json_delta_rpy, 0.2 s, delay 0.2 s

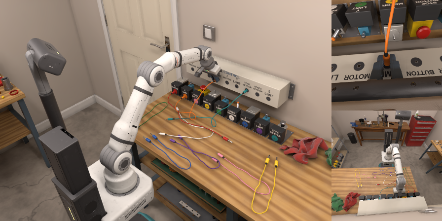R 791 7 196, 43 -1 -90, 3 100 0, 12. Base. Camera -434 -910 1110, 54 60 -59, 69 -71 -9

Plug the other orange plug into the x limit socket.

{"arm": {"grip": 0.00}}
